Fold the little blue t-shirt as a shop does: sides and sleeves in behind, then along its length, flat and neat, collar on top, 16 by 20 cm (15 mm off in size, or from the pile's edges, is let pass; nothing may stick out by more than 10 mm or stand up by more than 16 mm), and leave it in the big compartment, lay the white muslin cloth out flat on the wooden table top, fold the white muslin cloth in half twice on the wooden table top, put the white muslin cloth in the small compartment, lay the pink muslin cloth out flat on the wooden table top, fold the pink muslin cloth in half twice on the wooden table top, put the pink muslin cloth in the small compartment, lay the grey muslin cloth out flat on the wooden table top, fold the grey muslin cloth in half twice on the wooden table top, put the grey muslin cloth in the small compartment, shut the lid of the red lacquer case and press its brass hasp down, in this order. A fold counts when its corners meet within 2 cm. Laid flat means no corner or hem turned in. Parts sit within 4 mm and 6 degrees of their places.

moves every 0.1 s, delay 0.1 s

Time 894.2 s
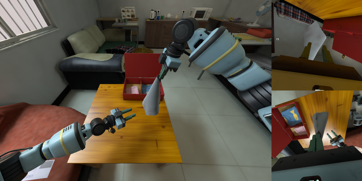C545 R534576346485598509499509400002e594549291 L496630329583521552447500585036e391602254 E500545

hold
hold
hold
hold
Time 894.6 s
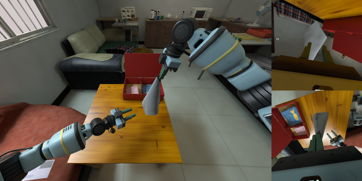C545 R534576346485598509499509400002e594549291 L496630329583521552447500585036e391602254 E500545

hold
hold
hold
hold
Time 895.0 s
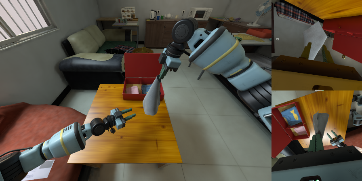C545 R534576346485598509499509400002e594549291 L496630329583521552447500585036e391602254 E500545

hold
hold
hold
hold
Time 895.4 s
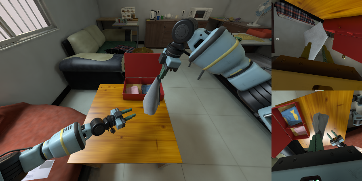C545 R534576346485598509499509400002e594549291 L496630329583521552447500585036e391602254 E500545

hold
hold
R500500500500502500500 L501500500
R500500500500504500500 L502500499
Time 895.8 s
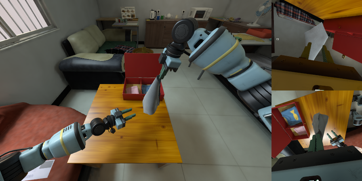C545 R533576346485598509498509400002e594549291 L496630329583521552447500585036e391602254 E500545

R500500501500506500500 L503499499
R501500501500507500500e501498500 L504499499
R501500501500509500500 L504499499501499499500
R501500501500510500500 L504498498501499499497
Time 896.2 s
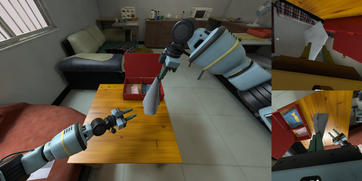C545 R534576347486598511487509401002e594548291 L497630328583520552447500585036e393605252 E500545

R501500501499510500500 L505498498
R501500501499509500500 L504499499
R500500501500509500500 L504499499500499500500
R500500500500510500500 L505499498
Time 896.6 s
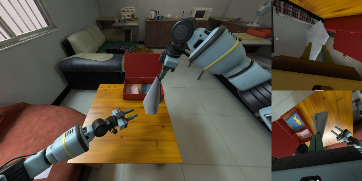C545 R534576347488598512473508404002e594549291 L499629328582520553446500584033e396609249 E500545

R501500500500510500500 L505499498500499500500
R501500501500510500500 L504498499
R501500501500510500500 L504499499500499499500
R501500501500509500500 L504499499
